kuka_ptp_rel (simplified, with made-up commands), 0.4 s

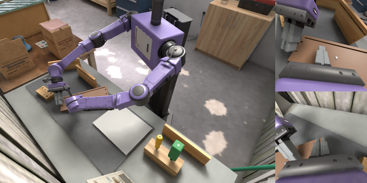R joints 73 5 93 26 120 59 -80, 709 10 822, 24 77 -58, 88 -42 -20, 6. L joints 71 22 97 53 106 74 -102, 613 20 824, -6 -77 -63, -100 8 0, 0. Torso joints 696. Base. Camera 615 773 1624, -35 -58 -74, -87 48 4

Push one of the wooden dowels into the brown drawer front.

R: PTP_REL {A1 -0.09, A2 -1.15, A3 0.10, A4 -1.71, A5 0.09, A6 0.95, A7 -0.92}
R: GRIP(0.0)
L: PTP_REL {A1 -0.01, A2 0.00, A3 0.01, A4 -0.03, A5 0.01, A6 0.02, A7 -0.05}
